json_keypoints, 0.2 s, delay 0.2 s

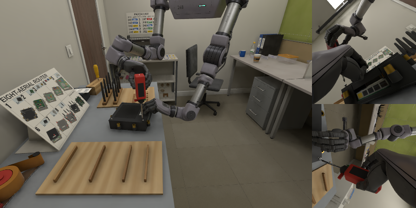R 496 -35 1097, 61 65 -46, -75 65 -8, 36, tips 14 14 125, 22 65 125, 5 64 125, -12 64 122, -31 62 109. L 437 -82 931, 53 -76 -38, -22 31 -93, 0, tips 16 -51 116, 21 -58 127, 5 -51 126, -11 -51 122, -29 -52 109. Base. Camera 1012 408 1366, -72 -51 -47, -57 82 -3
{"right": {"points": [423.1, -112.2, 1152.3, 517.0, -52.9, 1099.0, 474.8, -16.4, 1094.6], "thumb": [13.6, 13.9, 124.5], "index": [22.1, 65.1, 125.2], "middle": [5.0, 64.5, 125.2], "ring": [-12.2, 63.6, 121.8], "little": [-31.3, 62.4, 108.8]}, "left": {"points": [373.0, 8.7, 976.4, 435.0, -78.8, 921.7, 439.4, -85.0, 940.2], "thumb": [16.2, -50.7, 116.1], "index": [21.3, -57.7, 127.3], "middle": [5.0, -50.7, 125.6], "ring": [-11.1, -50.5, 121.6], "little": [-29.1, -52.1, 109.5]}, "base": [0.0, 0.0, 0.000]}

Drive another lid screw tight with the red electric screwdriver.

{"right": {"points": [422.9, -110.9, 1141.8, 511.4, -47.7, 1087.0, 480.9, -20.5, 1084.5], "thumb": [15.6, 53.9, 112.6], "index": [20.1, 45.5, 117.6], "middle": [5.0, 53.3, 121.3], "ring": [-12.2, 58.9, 120.4], "little": [-32.0, 61.1, 108.7]}, "left": {"points": [369.0, 9.7, 975.3, 431.1, -78.3, 921.4, 435.4, -84.4, 939.9], "thumb": [13.4, -38.4, 120.5], "index": [21.3, -55.1, 126.4], "middle": [5.0, -49.6, 124.2], "ring": [-11.6, -51.2, 121.6], "little": [-29.1, -51.9, 109.5]}}
